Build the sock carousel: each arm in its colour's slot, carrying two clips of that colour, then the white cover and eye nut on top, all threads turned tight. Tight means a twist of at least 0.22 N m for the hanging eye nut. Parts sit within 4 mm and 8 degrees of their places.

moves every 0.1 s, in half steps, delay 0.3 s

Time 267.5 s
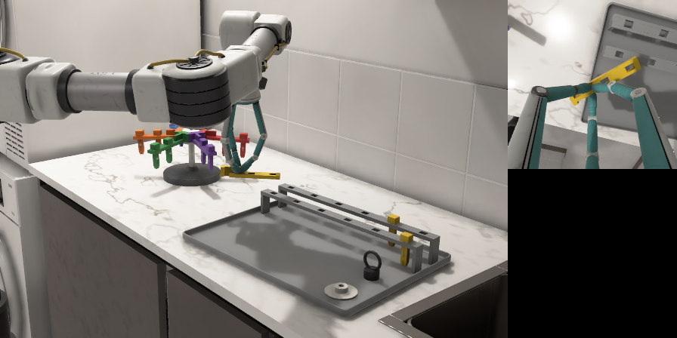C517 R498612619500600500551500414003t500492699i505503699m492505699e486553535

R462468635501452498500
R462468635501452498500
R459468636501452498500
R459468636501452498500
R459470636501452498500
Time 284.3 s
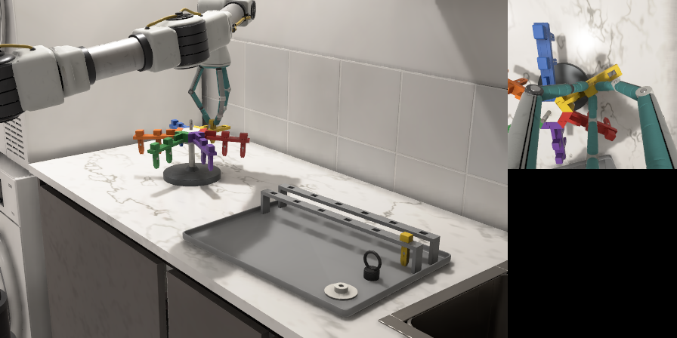C517 R480611705499600504600502490014t500486699i510506699m489507699e469546613

R496498500t500499500i502501500m498501500
Rt500498500i503501500m498501500
Rt500497500i503502500m498501500
Ri504503500m498501500
Rm498501500
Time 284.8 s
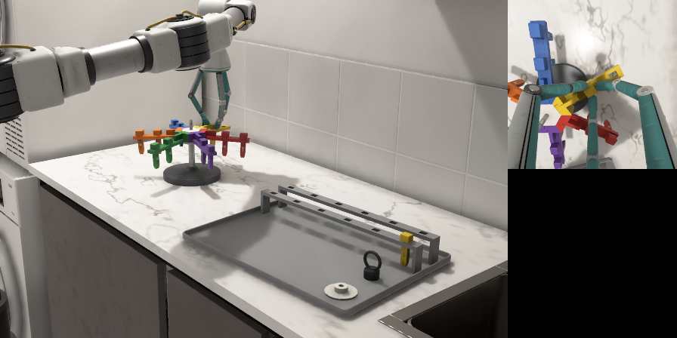C517 R480613705499600504600502490018t500483699i512507699m487509699e469547613

Rt500499501i503501501m498501501
hold
Ri501500501m498500501
Rm499500500
hold
hold
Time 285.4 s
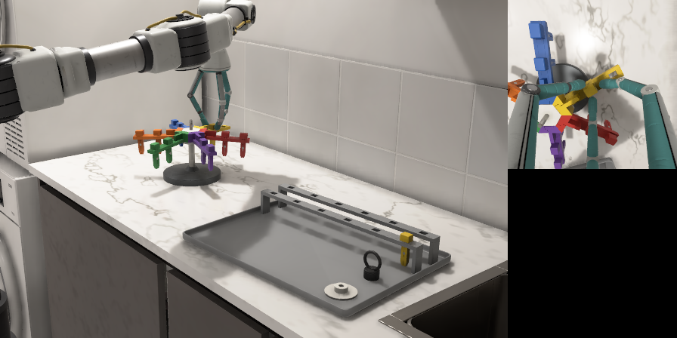C517 R480613705499600504600502490028t500480700i518510700m482510700e469547613

R499480497t500498500i502501500m498501500
R502462492
R510452480500502500500
R517458466500504500500
R537474438498514499500
R554488411496524498500
R567498388496534498500
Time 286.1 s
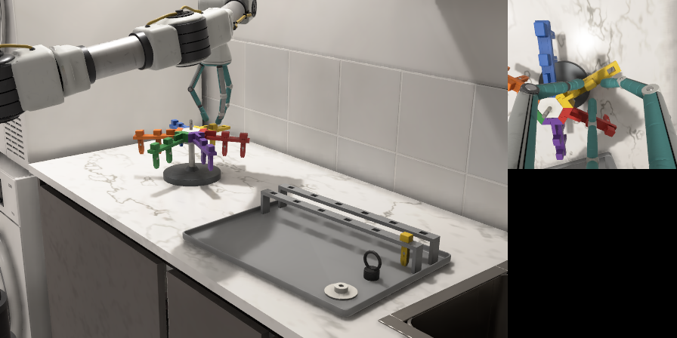C517 R481607702499600504599502490032t500478700i520511700m481511700e471544611

R573504377496540498500
R574506374495544497500
R576506375495544497500
R575506376495544497500
R575506376495544497500
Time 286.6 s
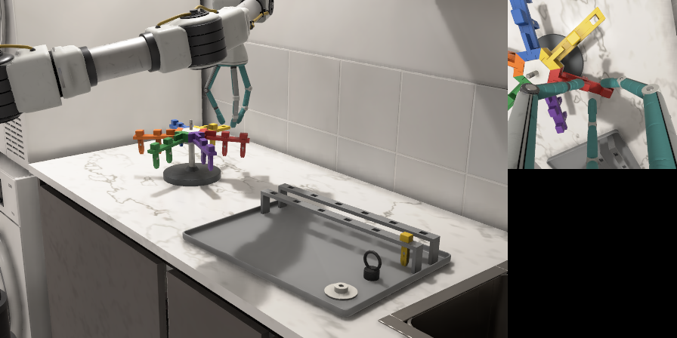C517 R495606681501600503595500468032t500478700i520511700m481511700e481543591

R573506376495544497500
R574506374495544496500
R574506374495544496500
R576506375495544496500e506502410
R575506376495544496500e502500414
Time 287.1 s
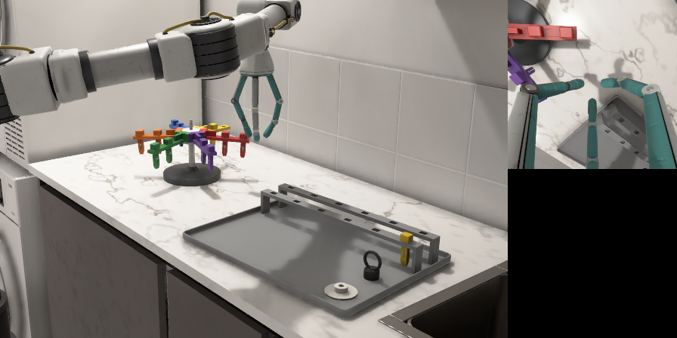C517 R512608656503600499580497440032t500478700i520511700m481511700e486544570

R575506376496544494500
R575506376496544494500
R576504375498544495500
R576506375498544495500
R574506374497544492500
